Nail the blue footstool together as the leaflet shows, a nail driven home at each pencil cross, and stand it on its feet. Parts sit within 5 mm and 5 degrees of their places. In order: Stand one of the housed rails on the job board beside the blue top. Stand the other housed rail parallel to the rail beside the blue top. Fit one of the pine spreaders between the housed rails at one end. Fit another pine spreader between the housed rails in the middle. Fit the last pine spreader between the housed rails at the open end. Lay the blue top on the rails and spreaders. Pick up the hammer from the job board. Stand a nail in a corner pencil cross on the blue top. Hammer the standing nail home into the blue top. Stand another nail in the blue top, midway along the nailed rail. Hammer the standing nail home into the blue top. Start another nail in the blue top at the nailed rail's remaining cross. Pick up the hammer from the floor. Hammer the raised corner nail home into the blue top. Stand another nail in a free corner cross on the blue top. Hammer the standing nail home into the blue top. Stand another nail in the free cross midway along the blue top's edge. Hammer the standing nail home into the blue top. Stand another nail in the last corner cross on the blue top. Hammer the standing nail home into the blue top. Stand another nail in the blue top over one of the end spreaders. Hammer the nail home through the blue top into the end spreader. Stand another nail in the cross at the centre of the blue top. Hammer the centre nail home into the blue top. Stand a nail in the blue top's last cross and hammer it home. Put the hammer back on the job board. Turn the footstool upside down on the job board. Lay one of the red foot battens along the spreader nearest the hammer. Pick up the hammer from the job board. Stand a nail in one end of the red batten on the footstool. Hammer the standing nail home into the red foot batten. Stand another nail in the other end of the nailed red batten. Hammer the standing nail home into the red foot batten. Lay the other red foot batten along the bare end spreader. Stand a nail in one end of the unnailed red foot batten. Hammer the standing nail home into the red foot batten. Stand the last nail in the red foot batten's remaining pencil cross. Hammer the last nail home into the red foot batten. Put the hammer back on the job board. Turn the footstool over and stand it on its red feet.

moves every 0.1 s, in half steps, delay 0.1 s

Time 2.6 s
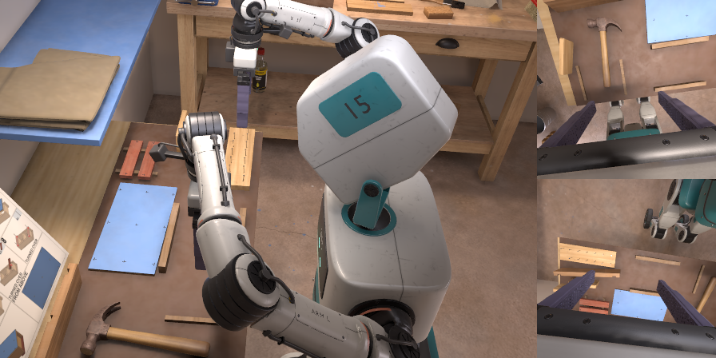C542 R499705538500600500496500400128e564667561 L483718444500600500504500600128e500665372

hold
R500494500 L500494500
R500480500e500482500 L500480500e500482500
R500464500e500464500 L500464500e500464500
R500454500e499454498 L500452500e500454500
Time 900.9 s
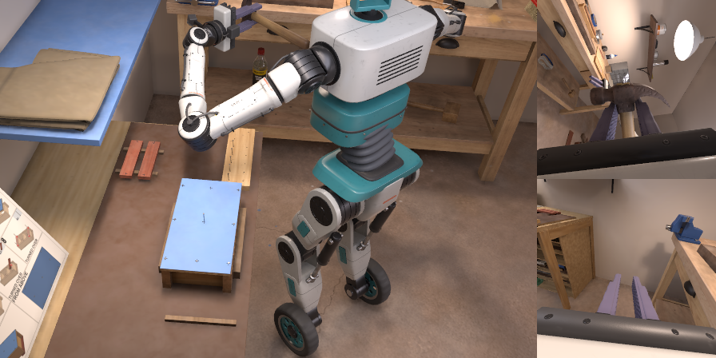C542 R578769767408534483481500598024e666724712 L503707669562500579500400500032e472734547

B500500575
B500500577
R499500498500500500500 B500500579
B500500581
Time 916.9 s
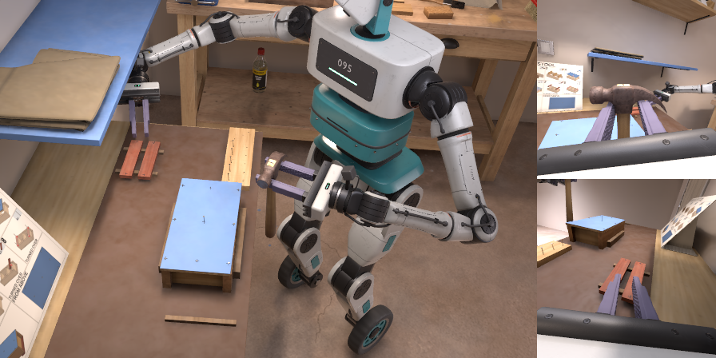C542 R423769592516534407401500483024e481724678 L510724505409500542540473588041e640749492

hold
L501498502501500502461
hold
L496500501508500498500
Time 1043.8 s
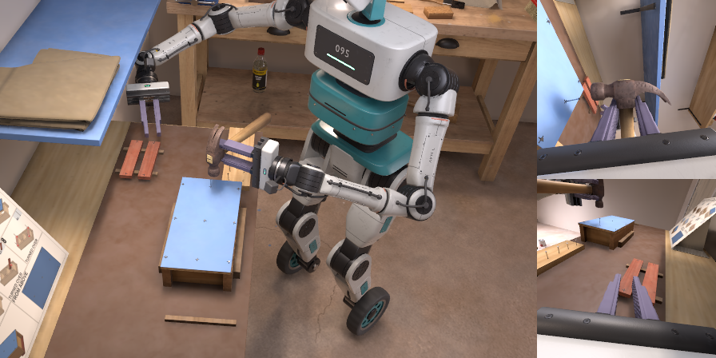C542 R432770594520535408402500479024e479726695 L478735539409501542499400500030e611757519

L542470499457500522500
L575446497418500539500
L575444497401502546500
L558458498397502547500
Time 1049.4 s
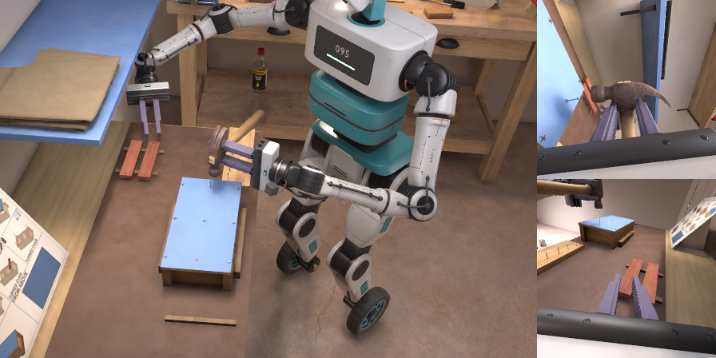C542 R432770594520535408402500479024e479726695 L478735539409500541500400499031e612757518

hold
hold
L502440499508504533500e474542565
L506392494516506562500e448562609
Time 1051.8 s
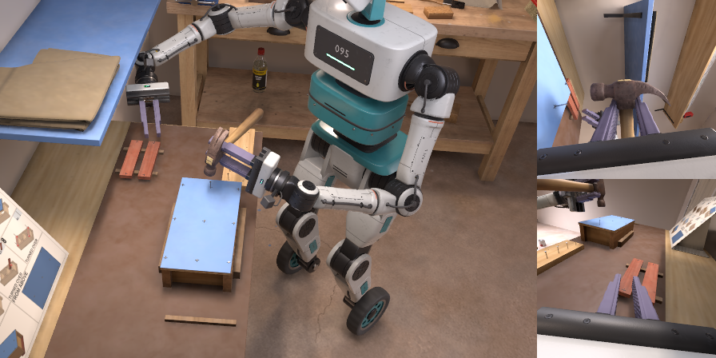C542 R432770594520535408402500479024e479726695 L477734538411482541513402485030e607765531

L499544498506498492500
L518370498481498540500e487498504
L501470497496500508500e501496489
L482652504518502450500
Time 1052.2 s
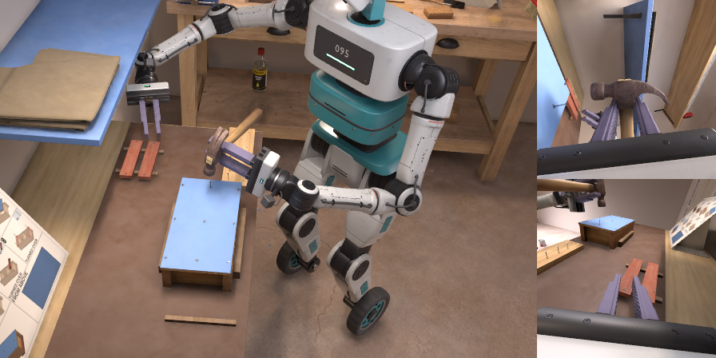C542 R432770594520535408402500479024e479726695 L477734538410482541513402485030e608765531

L499544498505500490500
L518370498481498540500
L501470497496500508500
L483652505518500452500e519492481
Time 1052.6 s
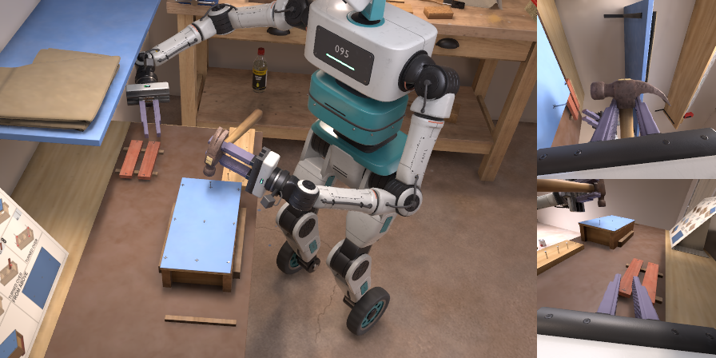C542 R432770594520535408402500479024e479726695 L477734538411482541513402486030e607765531

L499542498506500492500
L520368496480500542500
L499470498499500509500
L482652504520500452500
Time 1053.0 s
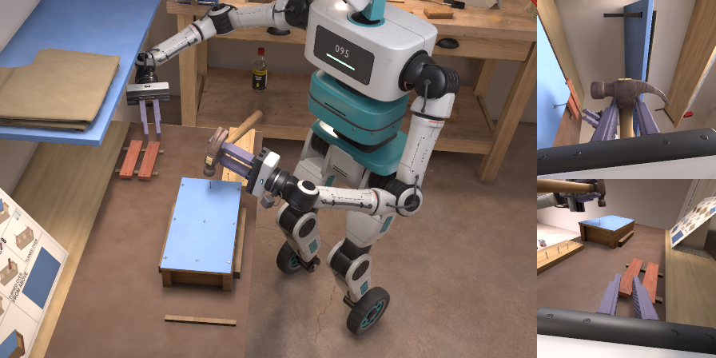C542 R432770594520535408402500479024e479726695 L477734538411482541513402485030e607765531

L499544498505498490500e509504503
L518368498479498540500e485498500
L501468497496500508500e500498494
L482652504520502452500e517494482
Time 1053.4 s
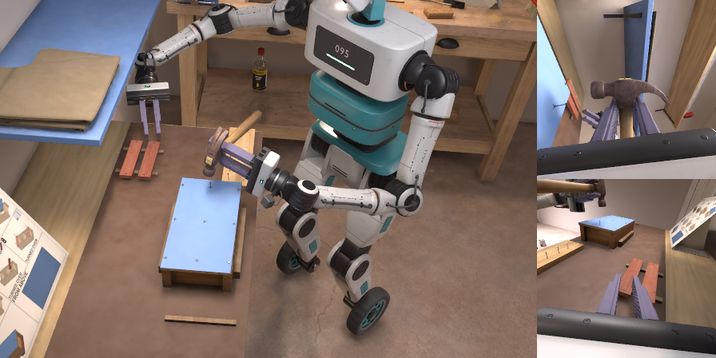C542 R432770594520535408402500479024e479726695 L477734538410482541513402486030e608765530

L499544498505500490500
L520352498474498544500
L516384503469500522500
L506526513473500467500
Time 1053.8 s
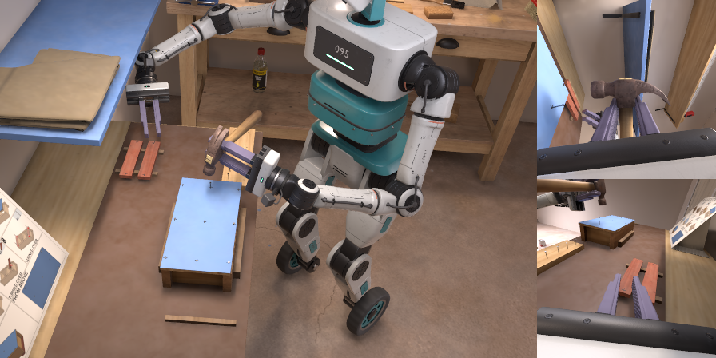C542 R432770594520535408402500479024e479726695 L478728539411482542517402494030e608763527

L503572501486498462500
L501526496
hold
hold
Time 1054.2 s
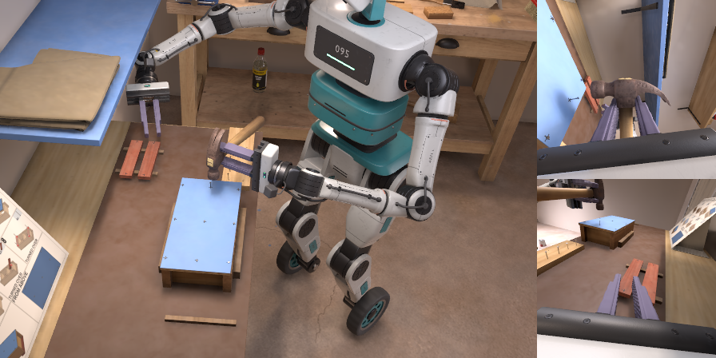C542 R432770594520535408402500479024e479726696 L478737539409500542500400500030e611759520

L500498500
hold
L523484499476500512500
L560456498434500531500
L578444496407498544500
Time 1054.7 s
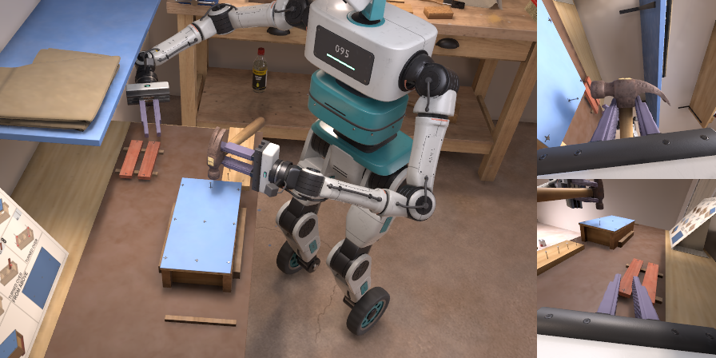C542 R432770594520535408402500479024e479726696 L482735539409500542507401514030e616758519

L567452500397500547500e555484481
L550464499397500547500
L542468499397500547500
L532476500422500537500
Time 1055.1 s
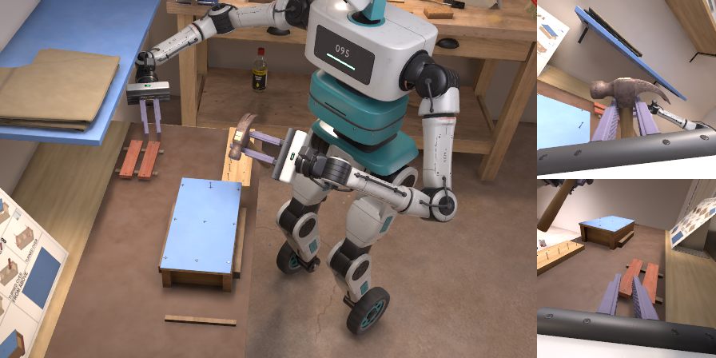C542 R432770594520535408402500479024e479726695 L496726538409500541535446577030e626756516

L515488500462502518500
L502498499491500505511
L498500501500500500500
hold
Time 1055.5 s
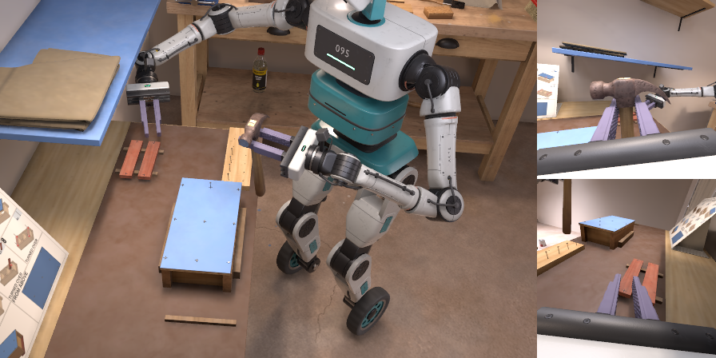C542 R432770594520535408402500479024e479726695 L498724538409500542540473588030e628756516

hold
L500496500500500500460
L500496500500500500460
L500498500500500500460
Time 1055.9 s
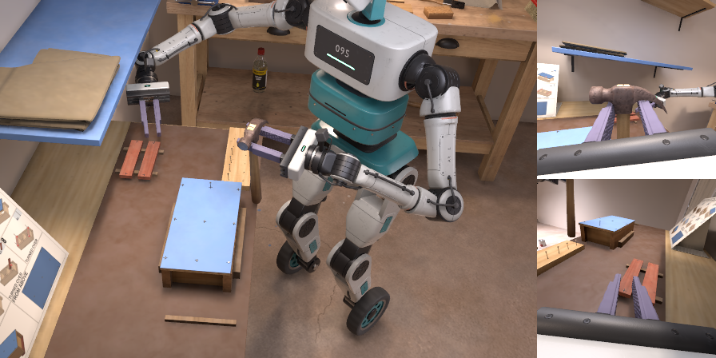C542 R432770594520535408402500479024e479726695 L498723538409500542541473587042e627756516

hold
hold
L500498500500500500468
hold
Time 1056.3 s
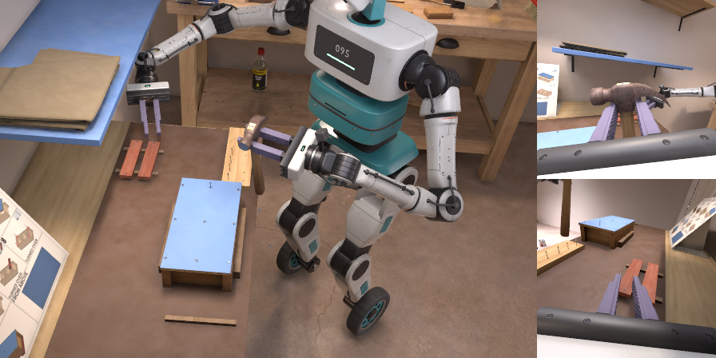C542 R432770594520535408402500479024e479726695 L498724538409500542541473587032e627756516

hold
L492502501524500490500
L477514501566500471500
L463524503593500456500
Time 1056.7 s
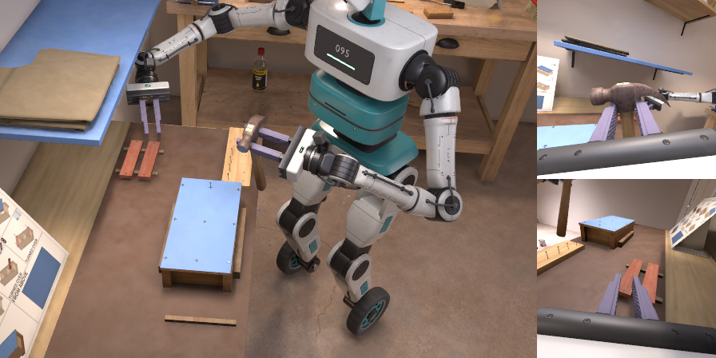C542 R432770594520535408402500479024e479726695 L496725538409500542537449578032e626756516

L454528502601500453500
L442538504601500453500
L423552503602500451500
L432544503578498463500
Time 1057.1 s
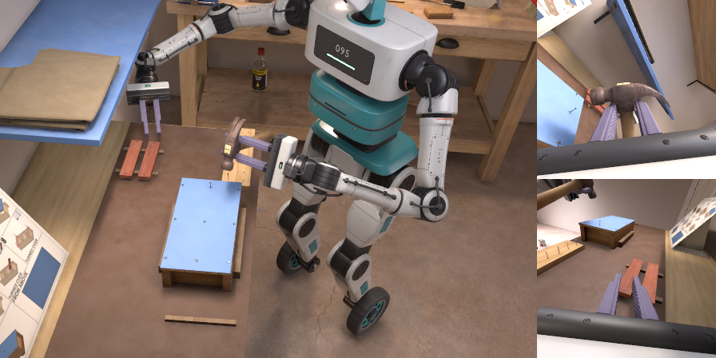C542 R432770594520535408402500479024e479725695 L483734538409500542508402516032e615758519

L465522503536498482500
hold
L504496499500500500500
hold
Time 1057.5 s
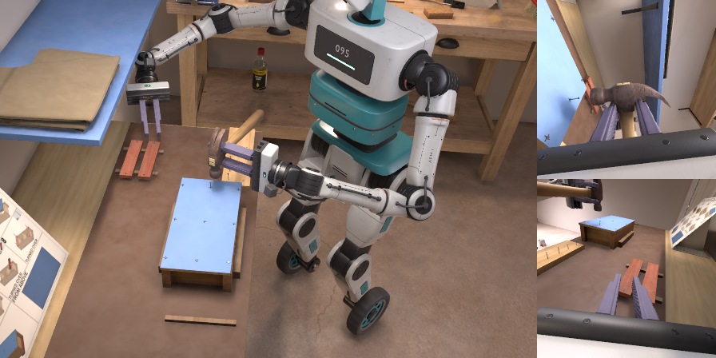C542 R432770594520535408402500479024e479725695 L478737539409500542500400500032e611758520

hold
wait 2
L501496502
L501494502
hold
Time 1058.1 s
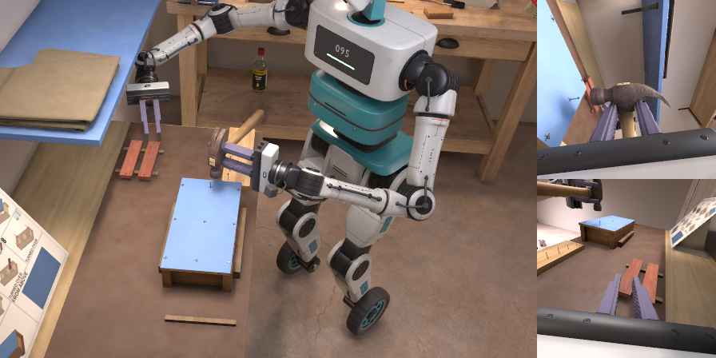C542 R432770594520535408402500479024e479726695 L478737539409500542500400500032e611758520

hold
hold
L503448495508502533500e477538560
L505400488514504565500e447558609
L506418486513500555500
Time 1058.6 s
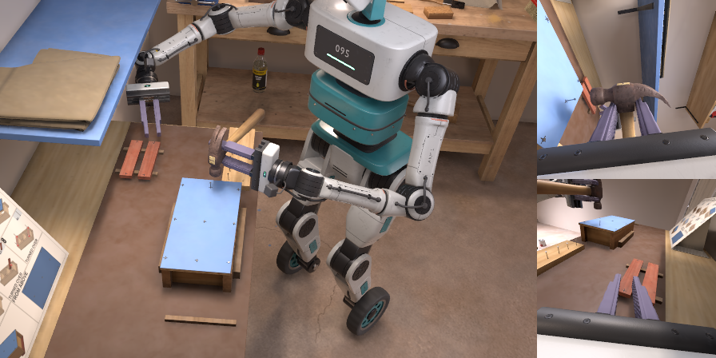C542 R432770593520535408402500479024e479726695 L479730538411484543516401496032e606765531

L502468493
L487598500514500472500
L468736504531500427500
L485624500516500464500
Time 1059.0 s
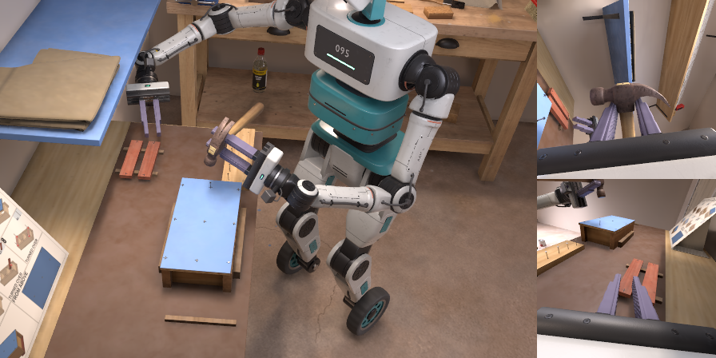C542 R432770594520535408402500479024e479726695 L477739537411480540516402486032e607767535

L518378498480500538500e482498504
L523332499475500554500e471496503
L515386501e480492496
L490582503510500474500
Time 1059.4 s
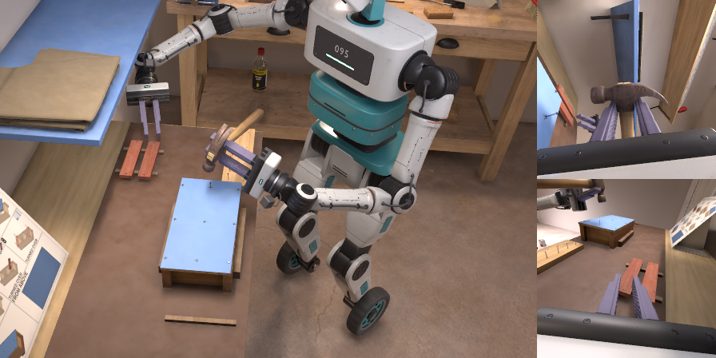C542 R432770594520535408402500479024e479726695 L479724537415468542532406492032e603766536

L466734500531500427500
L485622499516500464500
L518376498481498540500
L525330498475500554500e472498505
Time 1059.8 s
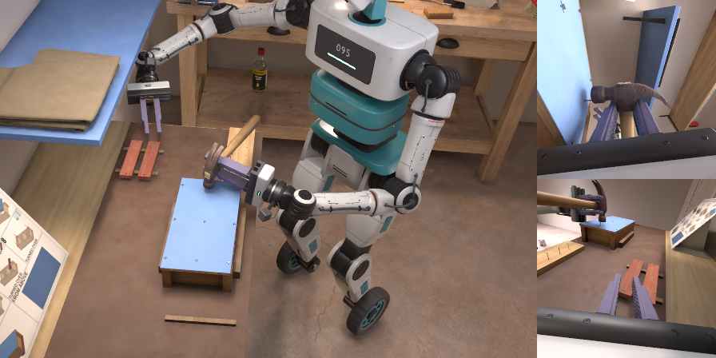C542 R433770594520535408402500479024e479726695 L477744537410483540511402483032e606768537

L517386501487500531500
L492580502509500474500
L466734500530500428500
L484622501516500464500
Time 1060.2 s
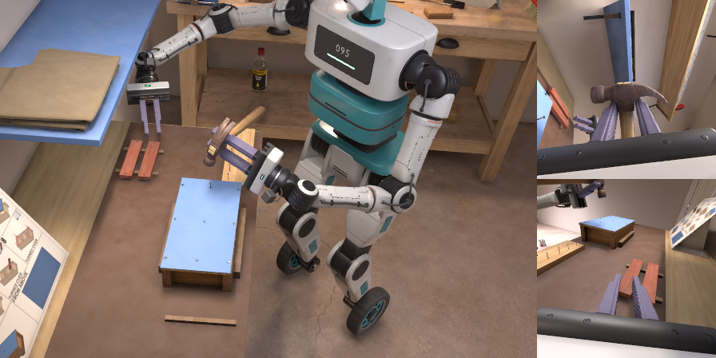C542 R432770594520535408402500479024e479726695 L477739537410480540515402486032e607767535

L519374500481500540500e482498504
L525328500475500554500e473498502
L516384499
L490580503510500474500
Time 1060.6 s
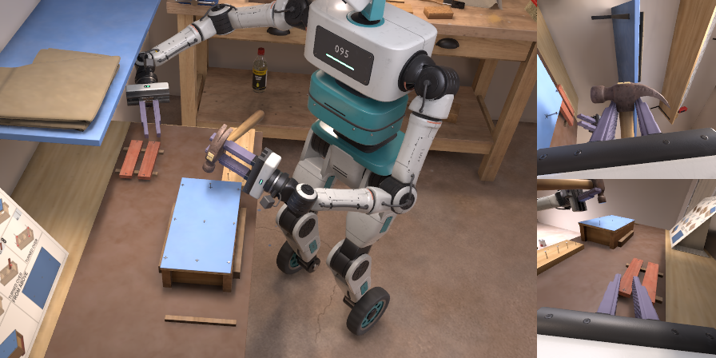C542 R432770594520535408402500479024e479726696 L479724537415469542531405492032e604767536

L466732500530500430500
L485622499516500465500
L518374498481500540500e482496504
L525328500475500552500
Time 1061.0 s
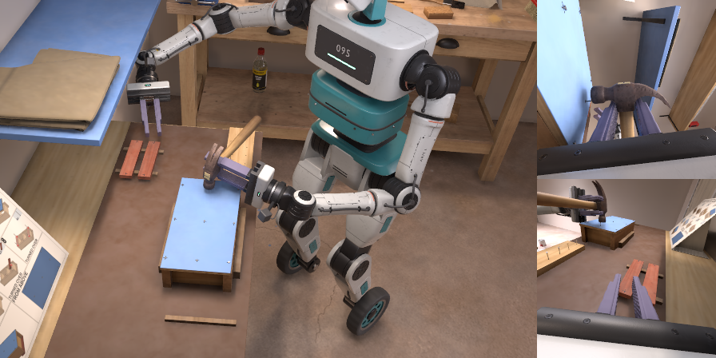C542 R433770594520535408402500479024e479726696 L477744537410483540511402483032e606767537

L517384501487498531500
L492580502509500474500
L466732500530500428500
L485620499516500465500
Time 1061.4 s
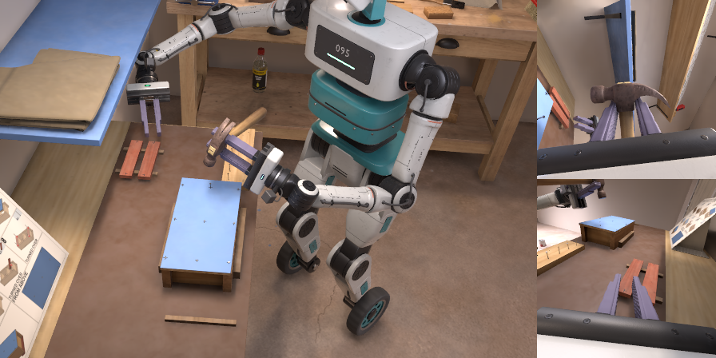C542 R432770594520535408402500479024e479726695 L477739537410481540515402486032e607767535

L519372500481500540500e483498505
L523328501475500552500e476494497
L515384500e481492491
L492578502510500474500e521502493
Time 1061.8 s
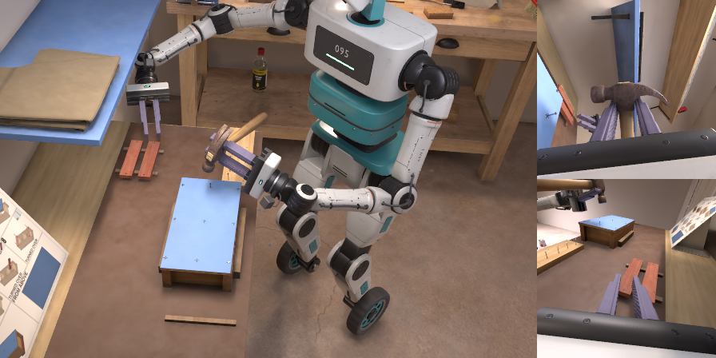C542 R432770594520535408402500479024e479726695 L479724537415468542531405491032e603767536

L468732500530500428500e538502486
L485622500514500466500e518502498
L519370500482498541500e480498509
L525326500475500552500e472496505
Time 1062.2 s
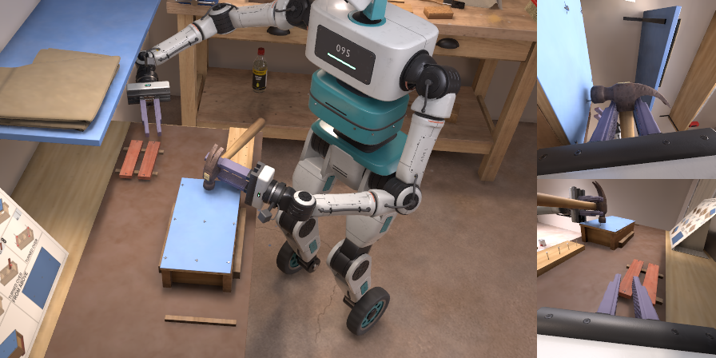C542 R433770594520535408402500479024e479725696 L477744537410482540512402483032e606767537

L516384499486500530500e479492494
L490580501509500474500e520502491
L466734500530500428500e537502484
L485622500516500464500
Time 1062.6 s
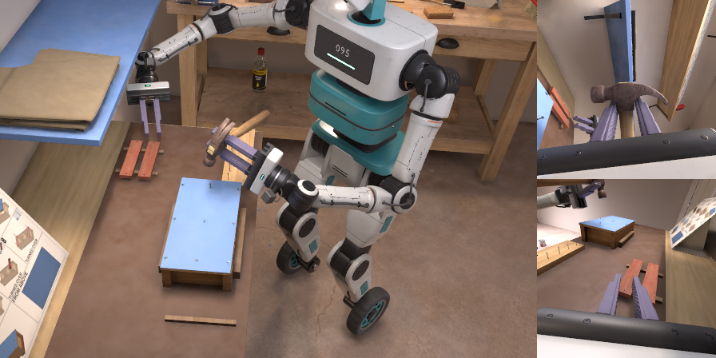C542 R432770594520535408402500479024e479726696 L477739537410481540515402486032e607767534

L519370500481500540500
L525326500475500552500
L516384499
L490580503510500474500
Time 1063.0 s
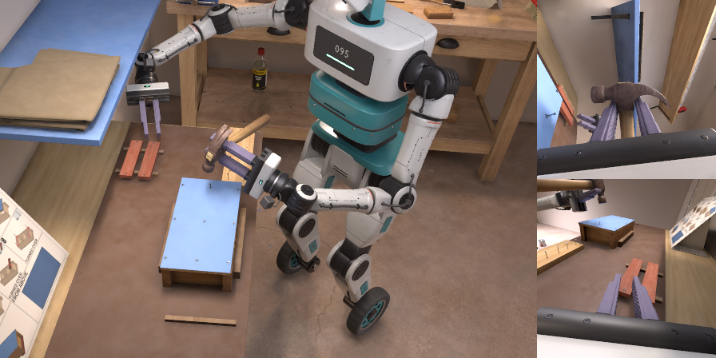C542 R432770594520535408402500479024e479726696 L479724537415468542531405491032e603767536

L466734500530500428500e538498482
L485622500516500465500
L518372498481498540500
L521360506467500529500
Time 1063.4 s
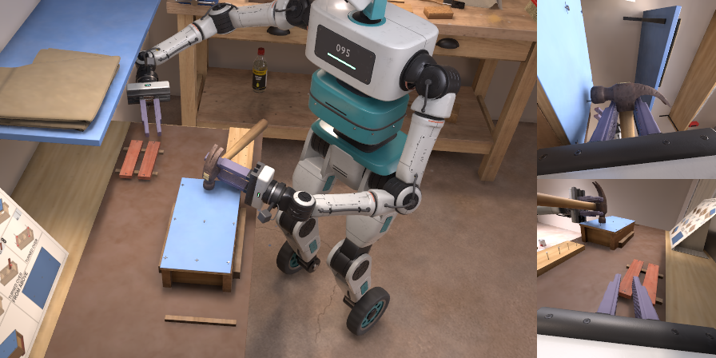C542 R433770594520535408402500479024e479726695 L477744537410482540512402482032e606768537

L511460513472500477500
L504560513484498449500
L503540501493498471500
hold
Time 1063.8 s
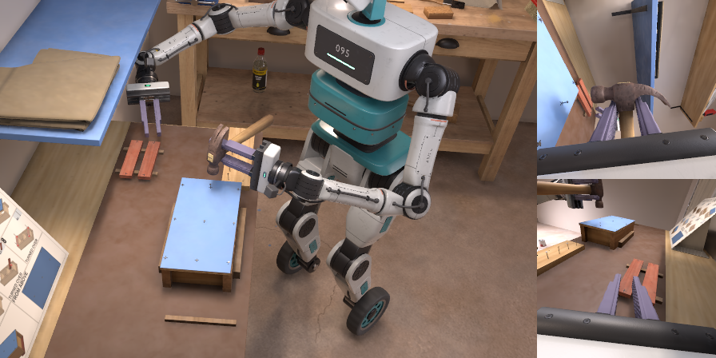C542 R432770593520535408402500479024e479726695 L479737539409499541501400500032e611760522

hold
hold
hold
L501446496512502530500
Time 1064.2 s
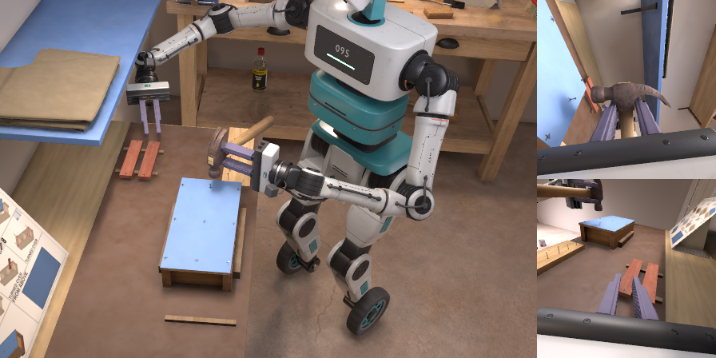C542 R432770594520535408402500479024e479725695 L479737539409500542500400500032e611760522

L505404488520504557500
L507428487514502544500
L499498496507498510500
L479642500520498456500
